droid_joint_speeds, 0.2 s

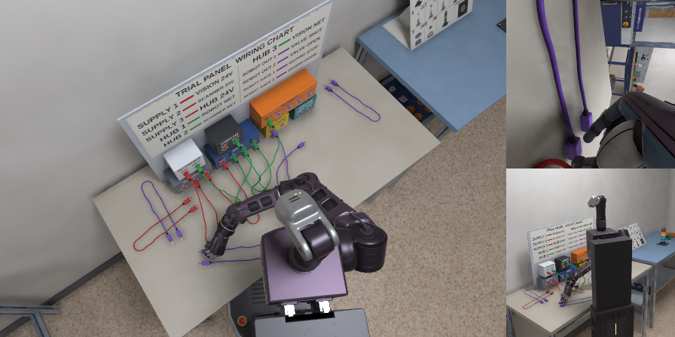R joints 51 -9 -115 74 -60 32 35, 179 269 24, 0 74 -67, -100 0 0, 9, tips 13 24 104, 13 54 105, 5 36 62, -8 34 55, -18 33 50. Torso joints 802. Base. Camera -53 111 1322, 38 -3 -92, -9 -100 -1

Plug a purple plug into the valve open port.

[-0.23, 0.00, 0.21, -0.20, -0.24, 0.20, -0.03, 0.88, 0.000, 0.000, 0.000, 0.000, 0.000, 0.000, 0.000, 0.000, 0.000, 0.000, 0.000, 0.000, 0.000, 0.000, 0.000, -0.003, 0.000, 0.000, 0.00]
